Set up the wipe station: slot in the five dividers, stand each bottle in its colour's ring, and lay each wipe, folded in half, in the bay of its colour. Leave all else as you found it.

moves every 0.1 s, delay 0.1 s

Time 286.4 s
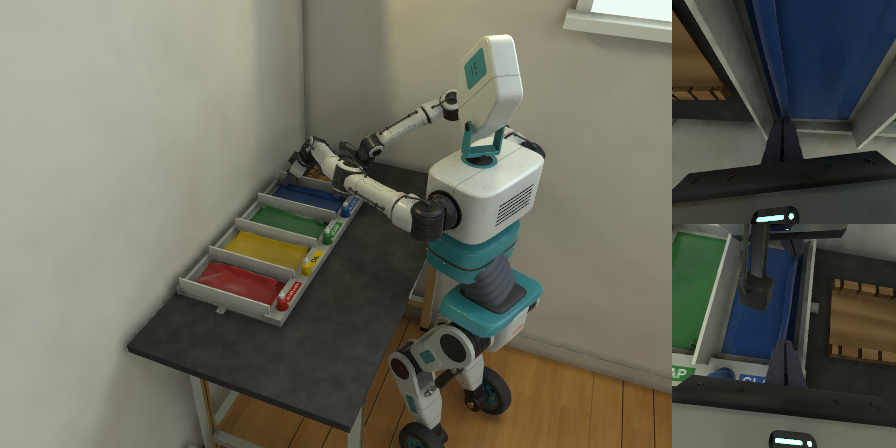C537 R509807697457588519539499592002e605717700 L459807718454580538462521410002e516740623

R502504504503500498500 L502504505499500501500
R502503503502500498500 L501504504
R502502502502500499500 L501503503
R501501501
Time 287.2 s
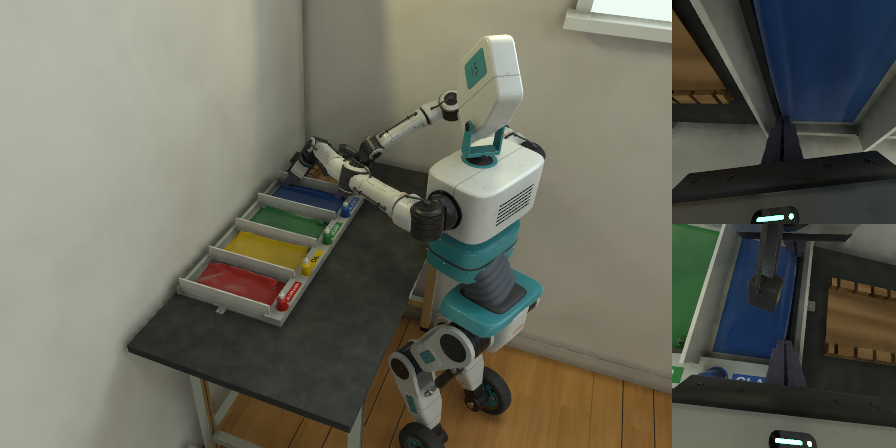C537 R510808698458588523539495592002e604717699 L460808720453580537462519410002e521742627

hold
hold
hold
hold
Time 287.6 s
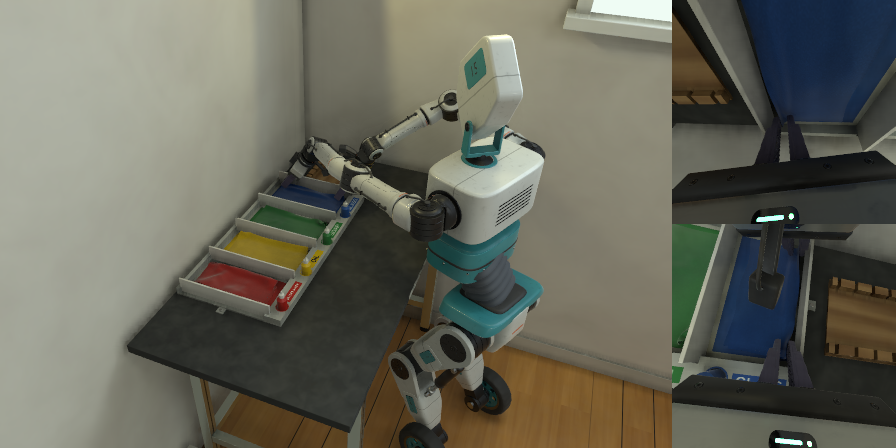C537 R510808698459588523539495592013e604717699 L460808720453580536462519410013e521743627

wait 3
R500496499 L501497500
R500492498499500500500 L501492498
R501485496 L500485496499500500500
R501479495498500501503 L500480494498500500503
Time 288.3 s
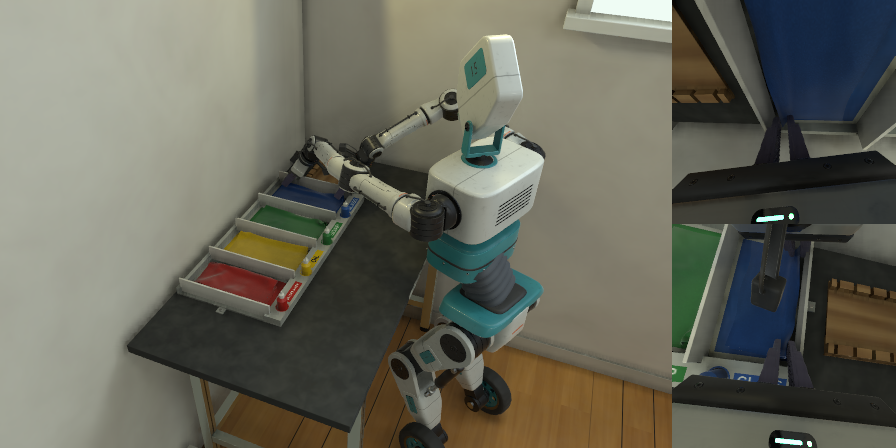C537 R510804697458588522539496592013e605715700 L460804719453580536462518409013e518740625

R501477495e506486500 L501477494498500501500
R501478495498500501500 L501477494498500501500
R500479494 L500480494
R501483495498500500500 L501483496499500500500e497485497
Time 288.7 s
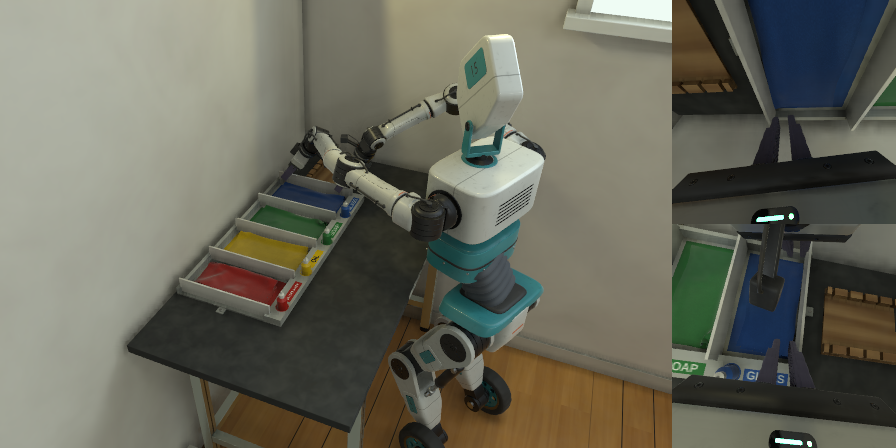C537 R510795695457588520539499592016e608710700 L460796717452581534461515409016e515733622

R501488497 L501488497499500500500
R500493498 L501492498
R500497499 L500497499499500500500
hold
